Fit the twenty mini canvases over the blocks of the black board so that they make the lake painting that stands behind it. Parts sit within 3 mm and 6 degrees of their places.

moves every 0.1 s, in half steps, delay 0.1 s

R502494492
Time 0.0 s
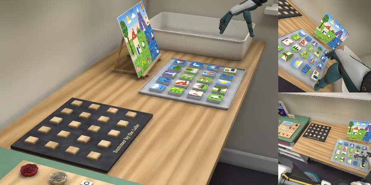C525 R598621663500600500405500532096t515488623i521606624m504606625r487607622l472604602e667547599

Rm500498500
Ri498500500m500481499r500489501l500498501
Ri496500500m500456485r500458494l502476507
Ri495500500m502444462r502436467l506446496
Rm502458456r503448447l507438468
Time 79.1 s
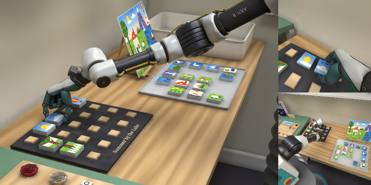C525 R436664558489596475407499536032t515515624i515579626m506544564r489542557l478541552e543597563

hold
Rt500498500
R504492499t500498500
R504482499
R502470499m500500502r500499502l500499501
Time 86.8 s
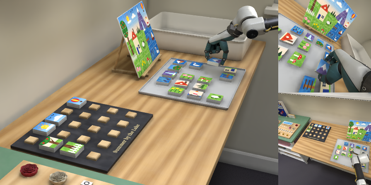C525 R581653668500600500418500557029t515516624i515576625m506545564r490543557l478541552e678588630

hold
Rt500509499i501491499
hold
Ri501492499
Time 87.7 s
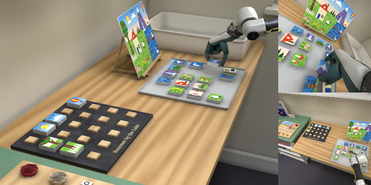C525 R581653667500600500419500559030t516516624i515577625m506545564r490543557l479541552e678589630

hold
hold
hold
B502500502
B507500508
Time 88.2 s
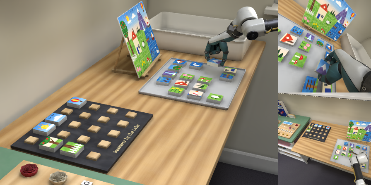C525 R581653667500600500419500559030t516516624i515577625m506545564r490543558l479541552e678589630

B515499517
B523499526
R493500496 B531499535
B537499542
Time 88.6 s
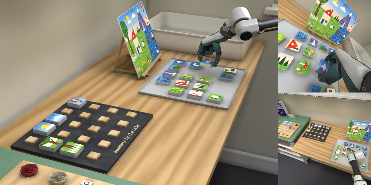C525 R570653662500600500417500555030t516516624i515577625m506545564r490543558l479541552e667590628

B543498549
B547499553
B550499557
B552499560
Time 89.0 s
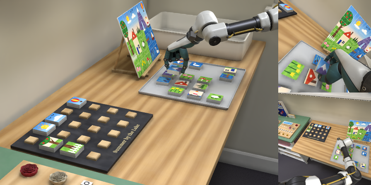C525 R533654640500600500410500544030t516516624i515577625m506545564r490543558l479541552e635589620

B552499559
B551500558
Rt500509499i501491499r500500499l500501499 B549500556
B546499552
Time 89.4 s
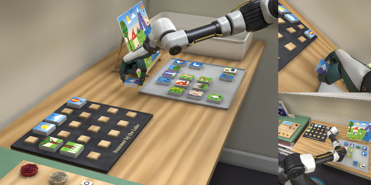C525 R492654606500600500404500527030t516516624i515577625m506545564r490543558l479541552e596589604

B541499547
B535499540
B528499532
B521499524
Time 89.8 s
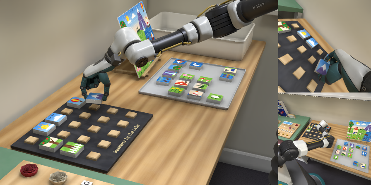C525 R463654573501600500401501514030t515516624i515577625m506545564r490543557l478542551e567589587

B512499515
hold
hold
hold
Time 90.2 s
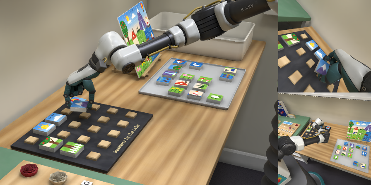C525 R454654561500600500400500509030t515516624i515577625m506545564r490543557l478542551e557589580

hold
hold
hold
hold
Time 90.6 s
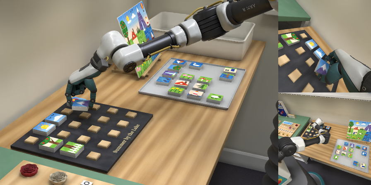C525 R455653562500600500400500509030t515516624i515577625m506545564r490543557l478542551e557589580

hold
hold
R494496507500506500500
R485496513500512500500
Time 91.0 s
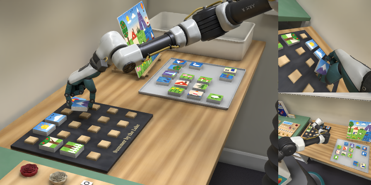C525 R455653562500600500400500509030t515516624i515577625m506545564r490543557l478542551e557589580

R474498522500520500500
R466500529502526500500
R463504532502528500500
R466510529501526502500
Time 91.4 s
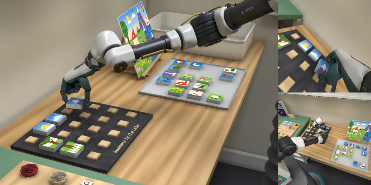C525 R450654567500600500402500521030t515516624i515577625m506545564r490543557l478542551e554594573

R476514523501520502500
R486512515502514500500
R494506507500508500500
R500500502
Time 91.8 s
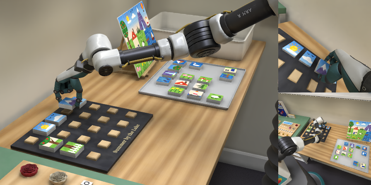C525 R444657571500600500406500535030t515516624i515577625m506545564r490543557l478542551e548597562

R502498500
hold
hold
hold
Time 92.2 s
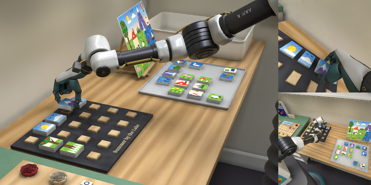C525 R443658572500600500407500537030t515516624i515577625m506545564r490543557l478542551e547597560

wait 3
R500498502502502500500
R495500505
R495506503
R500514500
R504520499
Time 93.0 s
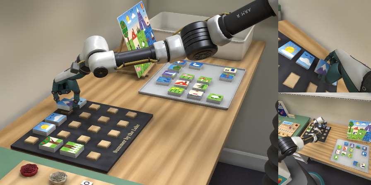C525 R442658573500600500407500537030t515516624i515577625m506545564r490543557l478542551e545597557

R504522499t500506499i501494499r500500501l500500501
R504514499t500502500i500498500r500500501l500500501
R505508497t500499500i500501500r500500499l500500499
R504500499t500497500i500503500r500500499l500500499
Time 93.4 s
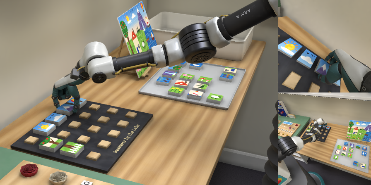C525 R442664573500600500407500537030t515516624i515577625m506545564r490543557l478542552e544598553

Rt500496500i500504500
hold
hold
hold
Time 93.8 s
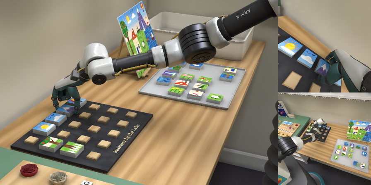C525 R442664573500600500407500537036t515512624i515581626m506545564r490542556l478542551e544598552

Ri500501500
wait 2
R507494498i500501500
hold
Rm500500502r500499502l501500501
hold
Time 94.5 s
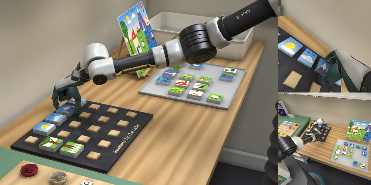C525 R442664573500600501407500537037t515511624i515582625m506545564r490542556l478542551e544598553

Rm500499504r500500503l501499504
R502490499t500501500m500499505r500500504l500499503
R502480499m500500506l500498505
R504470499m500500505r499500503
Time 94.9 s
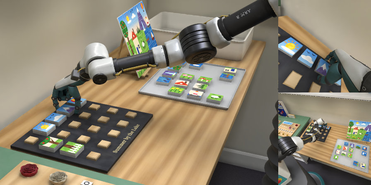C525 R442663573500600501407500537037t515511624i515582625m506544569r490542561l478541555e544598553

R506462499m500500504
R508458500502494499500r500500502l501499502
R512454501507486498500r500500502l500500502
R521464499511472497500
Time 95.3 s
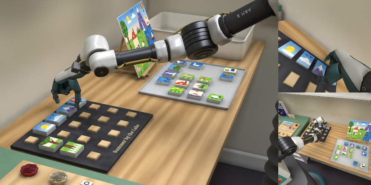C525 R443657573500600502406500535036t515512624i515582625m506544574r490542563l479539558e546597559

R529478499515460496500r500499501l500500501
R537492501517450496500r500499501
R541496502521446497500
R539496501521446499500r500499501
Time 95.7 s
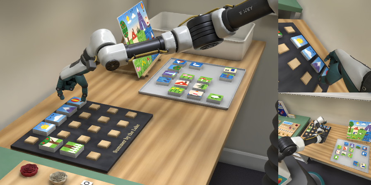C525 R448653574500599513400499506036t515512624i515582625m506544574r490541565l478539560e552594570

R535496500518452500500
R529496501514460501500
R522498501510472502500
R515498499506482501500
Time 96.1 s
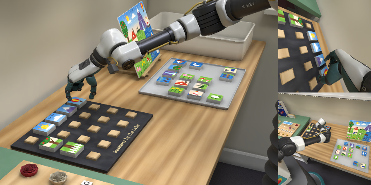C525 R454653575493597525403500475036t515512624i515582625m506544574r490540566l478539560e557586582

R509496498
hold
R502494499500500500500
R504496499
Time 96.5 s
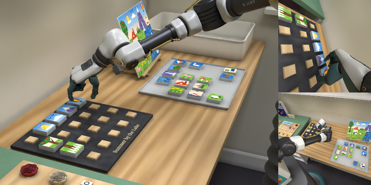C525 R455653575491596526405500469036t515512624i515582625m506544574r490540566l478539560e558582585

hold
hold
hold
B500501494
B501503483
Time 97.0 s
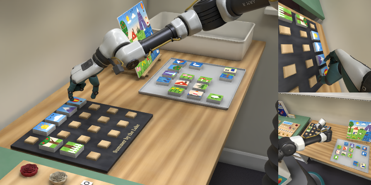C525 R455653575491596526405500469036t515512624i515582625m506544574r490540566l478539560e558582585

B502505470
B503507458
B503508447
B504509438
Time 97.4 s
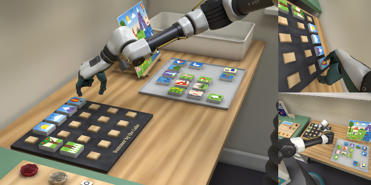C525 R463654587494596527403500477036t515512624i515582625m506544574r490540566l478539560e566582589

B505511431
B505512425
B505512422
B505512421
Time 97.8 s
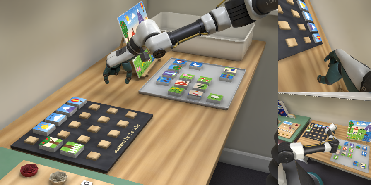C525 R486654614499596528400500497036t515512624i515582625m506544574r490540566l478539560e588582596

B505512422
B505512425
B505511430
B504510436
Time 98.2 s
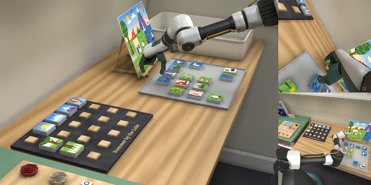C525 R519653639505596527402500519036t515512624i515582625m506544574r490540566l478539560e614582599

B504508446
B503507457
B502505468
B501503480
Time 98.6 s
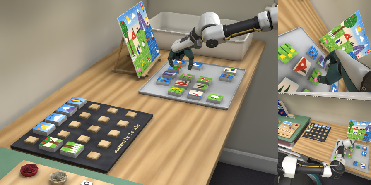C525 R546653653510596526406500535036t515512624i515582625m506544574r490540566l478539560e633582597

hold
hold
hold
hold
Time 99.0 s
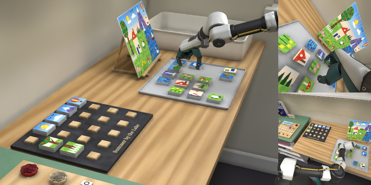C525 R552653655511596525408500539036t515512624i515582625m506544574r490540566l478539560e637582596

hold
R501498496
R499510496
R495524495
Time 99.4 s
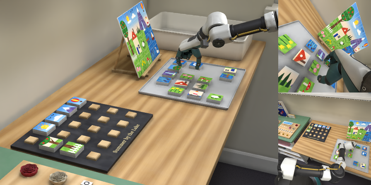C525 R552654655511596526408500538036t515512624i515582625m506544574r490540566l478539560e637582596

R495536497500498500500
R497542497
R499540496
R501532496t500505500i500495500
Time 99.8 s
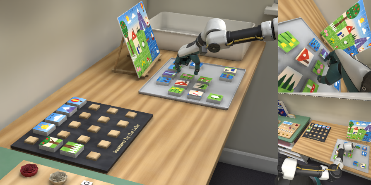C525 R551661655511596525407500538036t515512624i515582625m506544574r490540566l478539560e634591591

R501518496
Ri500495500
R500498498t500504500i500495500
R502496499t501514498i502485498m500500498r500501498l501501498
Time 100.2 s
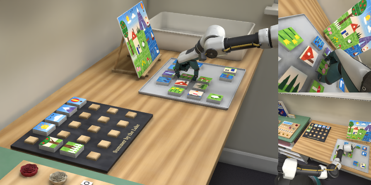C525 R551666654511596526407500538031t515515624i515578626m506544574r490540566l478539560e631596588

Rt502524495i503476495m500500497r500500497
Rt501521496i502480496m500500497l501501497
Rt501510498i501489498m500500497r500500497
Rt500505499i500494499m500500497r500500497l500500498
Rt500504499i500495499m500500497l500500498
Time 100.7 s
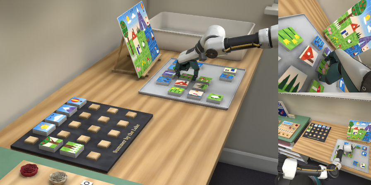C525 R551666655510596526407500538029t515516624i515576625m506544570r490540562l479540556e631596588

R499496498m500500497r500500497l500500498
Rt501508499i501493499m500500497l500501498
Rt501511499i502490499m500500497r500501497l500501498
Rt501512499i502489499m500500497l500501498
Rr500501498l500501498
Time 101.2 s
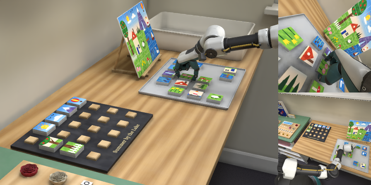C525 R551666655510596526407500538029t515516624i515577625m506544566r490540559l478541553e631596588

Rt501513498i501487498m500501498r500501498l500501498
R500492498t500512498
R500482498t500511499i500489498r499501499
R501470496t500510499r499502499
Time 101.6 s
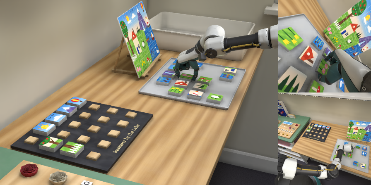C525 R551666655510596526407500538029t515517624i516577625m506545563r490542556l478542551e631596588

R501462496i501490499
R495458486500498500500t501510499i501491499r500501500
R482454471500492500500t501509499i501492499
R464460446500484500500
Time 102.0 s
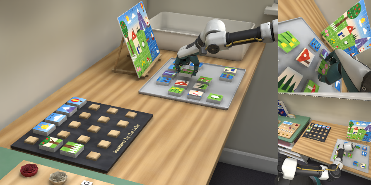C525 R550660654510596526407500537030t515516624i515577625m506545563r490543556l478542551e634590592

R445474421500474500500
R432490399500468500500
R421496384500464500500
R416496379500462500500
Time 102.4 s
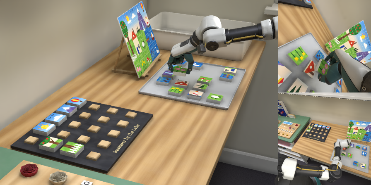C525 R541655640506596527402500522030t515516624i515577625m506545563r490543556l478542551e634591591

R417496375498460500500
R421496376498460500500
R422496374500460500500
R424498374500460500500
